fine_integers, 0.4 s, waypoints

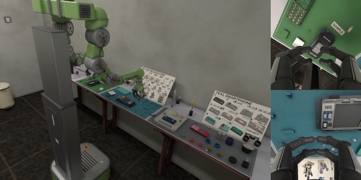R 503 -229 57, 10 0 -99, -1 100 -1, 4, tips 18 -10 131, 18 10 132, -18 6 130, -18 -7 129. L 452 399 100, 0 0 -100, 60 -80 0, 19, tips 19 17 131, 18 -17 131, -18 -17 131, -18 17 131. Base. Camera -566 -1034 807, 70 56 -45, 65 -76 7
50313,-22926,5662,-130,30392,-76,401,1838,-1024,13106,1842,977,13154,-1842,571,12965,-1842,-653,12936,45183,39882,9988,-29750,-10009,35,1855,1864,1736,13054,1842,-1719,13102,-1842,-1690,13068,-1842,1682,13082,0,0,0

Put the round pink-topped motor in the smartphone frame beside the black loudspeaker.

47544,-18750,4223,-205,30445,79,0,1838,-501,12737,1842,267,12738,-1842,128,12731,-1842,-267,12726,45219,39857,9982,-29777,-9968,35,1818,1865,1655,13104,1842,-1666,13089,-1842,-1640,13040,-1842,1634,13053,8,21,-1
